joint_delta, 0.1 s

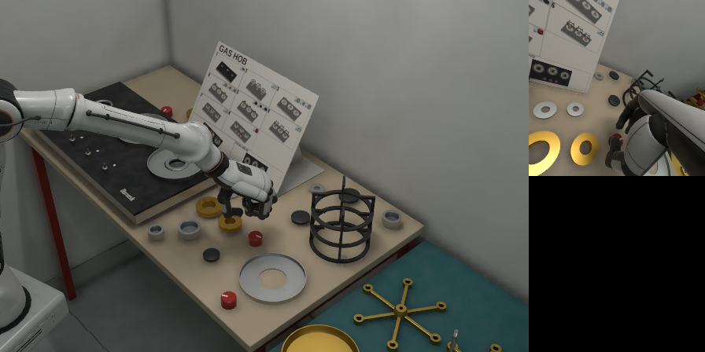R joints 40 13 106 -17 31 8, 545 -396 64, -1 3 -100, 66 -75 -3, 7, tips 24 46 154, 25 88 156, 9 62 105, -14 57 93, -31 56 85. Torso joints 367. Base. Camera -559 -1076 1187, 69 39 -61, 50 -87 0

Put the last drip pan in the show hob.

R550528473481498519501t500500500i500500500m500500500r500500500l501500499 B500500500
